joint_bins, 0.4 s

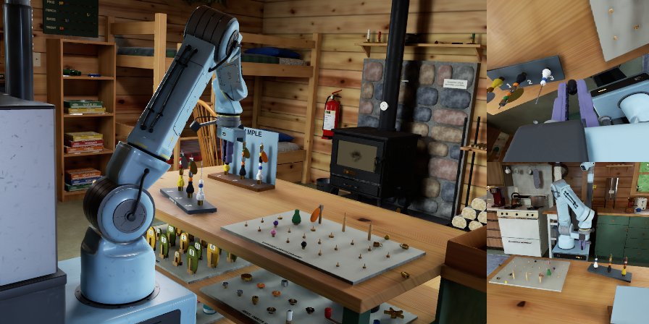R joints 9 27 45 101 -41 73 38, 497 188 170, -1 0 -100, -27 -96 1, 13. Torso joints 465. Base. Camera -427 -871 432, 67 72 -19, 74 -67 6

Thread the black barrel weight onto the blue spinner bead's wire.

94 136 129 110 119 143 153 34 128 128 128 128
